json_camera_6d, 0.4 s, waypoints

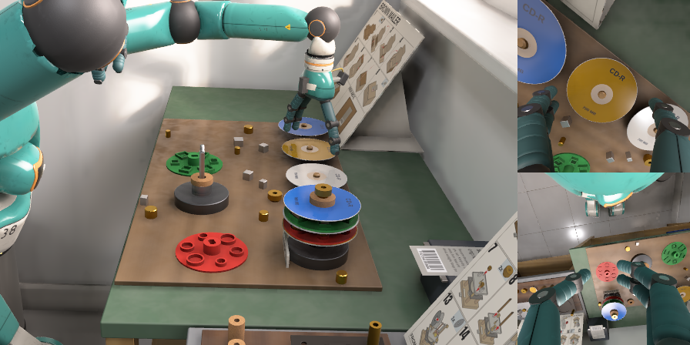R -216 -149 901, -5 90 43, 7 -42 90, 37, tips 0 -28 145, 12 27 147, -12 27 147. L 114 -78 1368, -5 90 43, 56 38 -74, 126, tips 0 75 145, 12 -74 146, -12 -74 147. Base. Camera 567, 5 -90 -43
{"right": {"position": [-0.216, -0.149, 0.901], "rotation": [-0.996, -0.075, 0.047, 0.075, -0.424, 0.903], "gripper": 0.037, "thumb": [0.000, -0.028, 0.145], "index": [0.012, 0.027, 0.147], "middle": [-0.012, 0.027, 0.147]}, "left": {"position": [0.114, -0.078, 1.368], "rotation": [0.828, -0.204, 0.523, 0.559, 0.378, -0.738], "gripper": 0.126, "thumb": [0.000, 0.075, 0.145], "index": [0.012, -0.074, 0.146], "middle": [-0.012, -0.074, 0.147]}, "base": [0.000, 0.000, 0.000]}

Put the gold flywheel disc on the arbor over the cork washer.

{"right": {"position": [-0.216, -0.149, 0.901], "rotation": [-0.996, -0.076, 0.047, 0.075, -0.424, 0.903], "gripper": 0.037, "thumb": [0.000, -0.028, 0.146], "index": [0.012, 0.026, 0.147], "middle": [-0.012, 0.026, 0.147]}, "left": {"position": [0.111, -0.053, 1.382], "rotation": [0.828, -0.199, 0.525, 0.559, 0.384, -0.735], "gripper": 0.126, "thumb": [0.000, 0.075, 0.145], "index": [0.012, -0.074, 0.147], "middle": [-0.012, -0.074, 0.147]}, "base": [0.000, 0.000, 0.000]}
